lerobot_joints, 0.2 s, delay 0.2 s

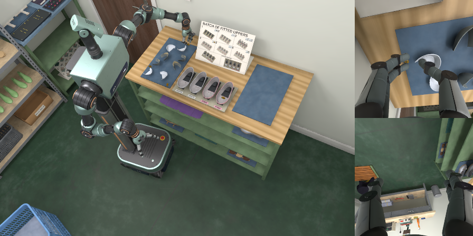R joints -21 9 140 7 -97 -67, 362 -252 166, 37 0 -93, 26 96 10, 126, tips 0 -75 146, 12 74 147, -12 74 147. L joints -26 73 60 89 -61 36, 263 720 73, -2 -1 -100, -36 -93 1, 19, tips 0 19 145, 12 -17 147, -12 -17 147. Torso joints 876. Base. Camera 977 -770 1726, -28 42 -86, 93 35 -14
{"right_j1.pos": -20.8, "right_j2.pos": 9.4, "right_j3.pos": 140.0, "right_j4.pos": 6.9, "right_j5.pos": -97.2, "right_j6.pos": -66.7, "right_grip.pos": 100, "right_thumb_x.pos": 0.0, "right_thumb_y.pos": -74.9, "right_thumb_z.pos": 145.6, "right_index_x.pos": 11.5, "right_index_y.pos": 73.6, "right_index_z.pos": 146.7, "right_middle_x.pos": -11.5, "right_middle_y.pos": 73.6, "right_middle_z.pos": 146.7, "left_j1.pos": -25.6, "left_j2.pos": 73.1, "left_j3.pos": 60.0, "left_j4.pos": 88.9, "left_j5.pos": -60.7, "left_j6.pos": 35.6, "left_grip.pos": 15, "left_thumb_x.pos": 0.0, "left_thumb_y.pos": 18.5, "left_thumb_z.pos": 145.4, "left_index_x.pos": 11.5, "left_index_y.pos": -16.9, "left_index_z.pos": 146.6, "left_middle_x.pos": -11.5, "left_middle_y.pos": -17.5, "left_middle_z.pos": 146.6, "t1.pos": 875.5, "forward.pos": 0.0, "left.pos": 0.0, "turn_left.pos": 0.0}

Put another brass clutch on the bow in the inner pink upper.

{"right_j1.pos": -20.8, "right_j2.pos": 9.5, "right_j3.pos": 140.0, "right_j4.pos": 6.9, "right_j5.pos": -97.2, "right_j6.pos": -66.6, "right_grip.pos": 100, "right_thumb_x.pos": 0.0, "right_thumb_y.pos": -74.9, "right_thumb_z.pos": 145.6, "right_index_x.pos": 11.5, "right_index_y.pos": 73.6, "right_index_z.pos": 146.8, "right_middle_x.pos": -11.5, "right_middle_y.pos": 73.6, "right_middle_z.pos": 146.8, "left_j1.pos": -19.3, "left_j2.pos": 70.3, "left_j3.pos": 51.2, "left_j4.pos": 87.4, "left_j5.pos": -62.8, "left_j6.pos": 37.4, "left_grip.pos": 15, "left_thumb_x.pos": 0.0, "left_thumb_y.pos": 18.4, "left_thumb_z.pos": 145.3, "left_index_x.pos": 11.5, "left_index_y.pos": -17.0, "left_index_z.pos": 146.6, "left_middle_x.pos": -11.5, "left_middle_y.pos": -17.6, "left_middle_z.pos": 146.6, "t1.pos": 875.5, "forward.pos": 0.0, "left.pos": 0.0, "turn_left.pos": 0.0}
